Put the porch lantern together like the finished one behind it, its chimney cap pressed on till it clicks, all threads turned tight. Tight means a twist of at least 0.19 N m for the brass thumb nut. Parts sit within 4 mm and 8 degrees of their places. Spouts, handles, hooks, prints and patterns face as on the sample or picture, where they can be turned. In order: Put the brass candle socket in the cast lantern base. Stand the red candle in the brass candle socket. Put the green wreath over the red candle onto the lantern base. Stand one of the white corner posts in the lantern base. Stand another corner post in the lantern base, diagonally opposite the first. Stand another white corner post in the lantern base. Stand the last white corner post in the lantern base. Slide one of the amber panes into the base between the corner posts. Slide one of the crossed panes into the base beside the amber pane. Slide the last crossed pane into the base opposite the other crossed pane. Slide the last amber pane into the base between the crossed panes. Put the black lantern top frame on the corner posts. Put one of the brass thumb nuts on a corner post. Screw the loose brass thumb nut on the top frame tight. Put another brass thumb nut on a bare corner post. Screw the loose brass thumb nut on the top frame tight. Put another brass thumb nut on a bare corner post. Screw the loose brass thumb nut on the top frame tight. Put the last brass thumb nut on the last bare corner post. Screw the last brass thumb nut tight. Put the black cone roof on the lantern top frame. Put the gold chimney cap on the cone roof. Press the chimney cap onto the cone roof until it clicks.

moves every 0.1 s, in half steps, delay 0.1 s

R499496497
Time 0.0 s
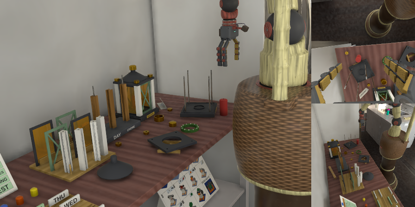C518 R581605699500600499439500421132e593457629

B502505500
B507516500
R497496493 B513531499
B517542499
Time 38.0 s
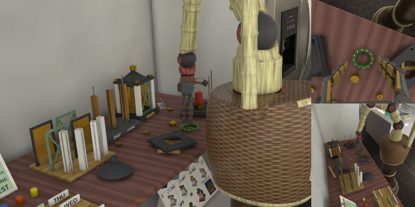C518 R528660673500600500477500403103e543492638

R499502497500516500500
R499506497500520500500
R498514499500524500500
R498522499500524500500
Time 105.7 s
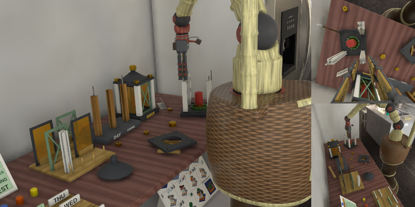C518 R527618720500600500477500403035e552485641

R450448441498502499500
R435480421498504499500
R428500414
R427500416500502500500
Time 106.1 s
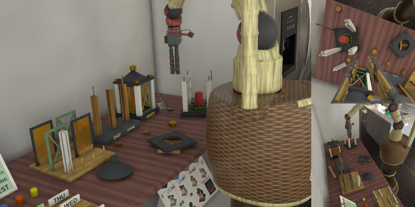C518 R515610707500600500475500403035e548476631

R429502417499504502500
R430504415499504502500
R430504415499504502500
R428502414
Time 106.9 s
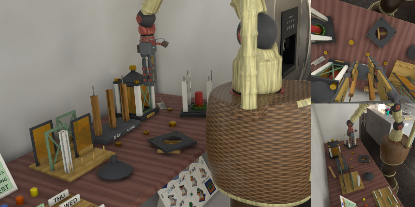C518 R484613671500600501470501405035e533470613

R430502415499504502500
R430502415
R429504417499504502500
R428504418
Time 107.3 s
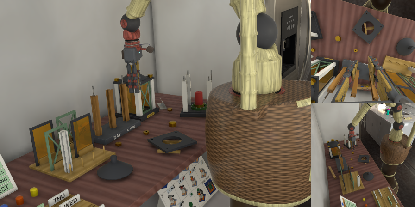C518 R468614653500600500467501405035e525469604

R429504419499504502500
R429502419499504502500
R430504418
R430504418499502502500
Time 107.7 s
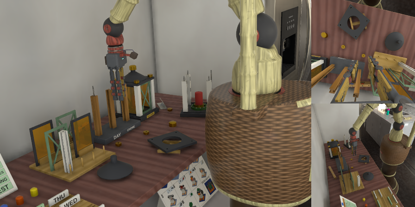C518 R452616635501600501465501406035e517471596

R432502419499504502500
R432502419499504502500
R432504419499504502500
R430504418
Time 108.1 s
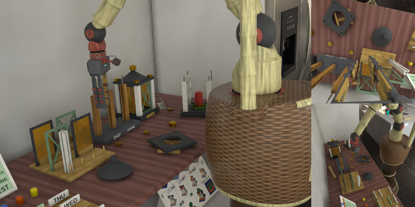C518 R437617616501600501462501407035e508474588

R430504418499504502500
R429502419
R431502421499504502500
R434504420
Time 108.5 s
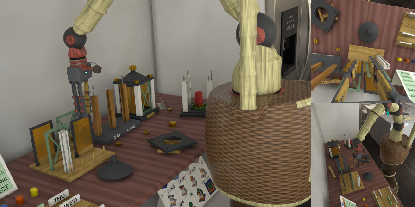C518 R421619598501600501460501408035e499479579

R435502421498502503500
R441502427499502502500
R456500448499502502500
R472498466499502502500
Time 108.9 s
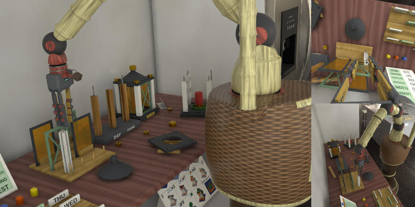C518 R407620582501600501458501409035e491486571

R489496485
hold
hold
hold
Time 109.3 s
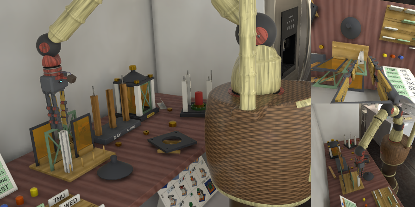C518 R404620579500600501457501410035e489488569

hold
R504498501
hold
R505496503
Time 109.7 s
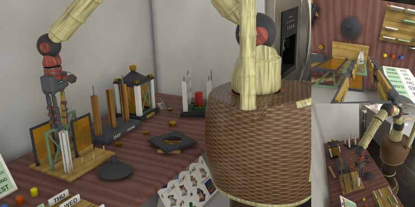C518 R404620579500600501457501410035e489488569

hold
hold
hold
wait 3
R502512508
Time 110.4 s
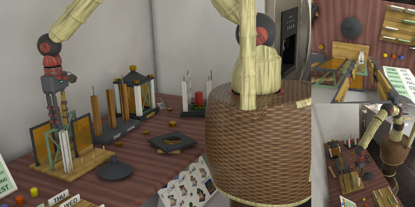C518 R404620579500600501457501410035e489488569

R499530516500502500500
R498552513
R500566507
R503572502
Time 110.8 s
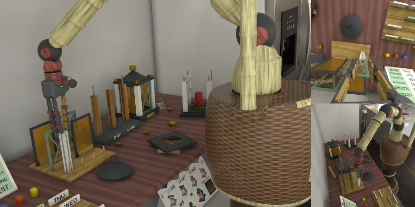C518 R403627581501600500457501410035e486492570

R503568499499500502500
R504554498
R504538501
R504518501
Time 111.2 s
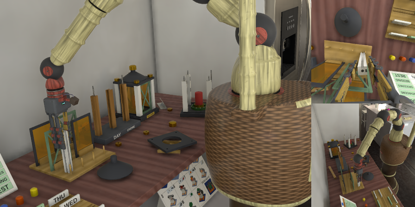C518 R403642582501600500456500410035e481502571

hold
hold
hold
R503496499500500500475
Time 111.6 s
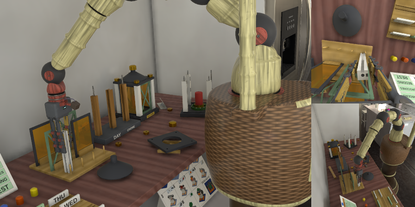C518 R403645582500600500456500410035e481504571

hold
hold
R504496501
hold
hold
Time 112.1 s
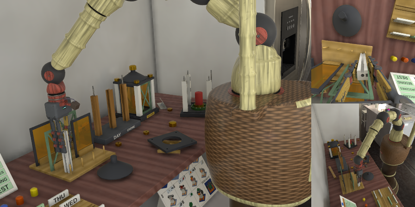C518 R403645582500600500456500410028e481504571

hold
hold
hold
hold
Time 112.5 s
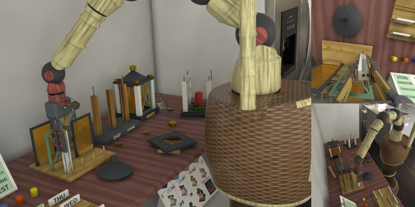C518 R403645582500600500456500410022e481504571

R503494499
R503478499
R503458499
R504432501
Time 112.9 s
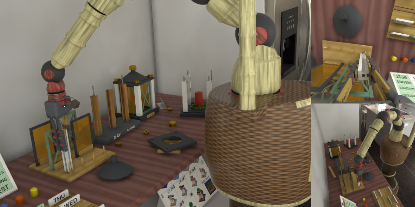C518 R403643582500600500456500410022e481503571

R504414501
R502406501
R503408499
R503408499
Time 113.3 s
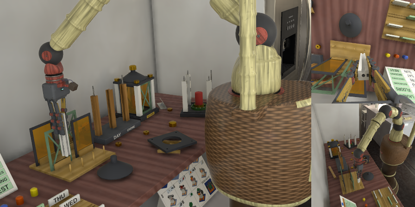C518 R403625582500600500456500410022e486492570

R504408501
R507406505
R514408512500502500500
R538430536500508500500
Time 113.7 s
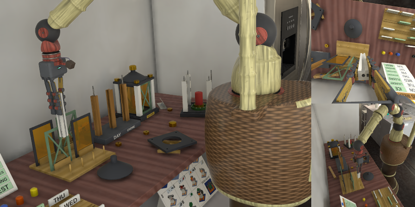C518 R404606582500600500456500410022e493482570

R563456560500514500500
R577478575498518499500
R579486576499518497500
R579492576501518498500
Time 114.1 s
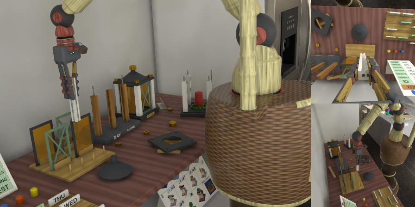C518 R417598595500600499447499415022e503472575

R577492575503518499500
R580492575501518498500
R580488575501518498500
R580490577501518498500
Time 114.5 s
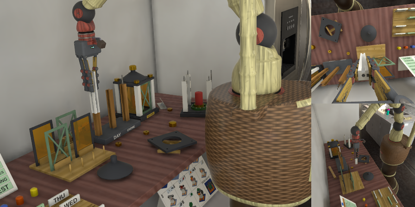C518 R433597612500600500436499423022e513466581

R580490577501518498500
R577490578500518500500
R579490576500518500500
R579490576501518498500
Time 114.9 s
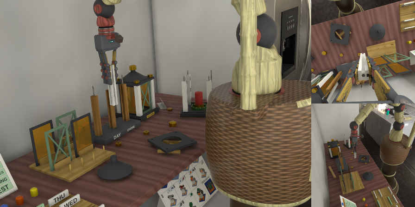C518 R449595629499600499426499433022e522462587

R579492576501518498500
R579490576501518498500
R580492577501518498500
R580490577501518498500
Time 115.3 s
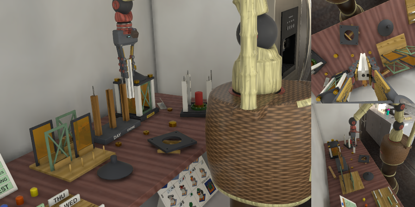C518 R466594645500600499418499443022e531460593

R579490576501518498500
R579490576503518499500
R579490576501518498500
R579490576501518498500
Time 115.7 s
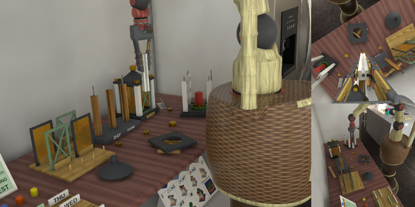C518 R482593662499600499411499455022e538459599

R577492578501518498500
R577492578501518498500
R579490576501518498500
R578490573503518499500
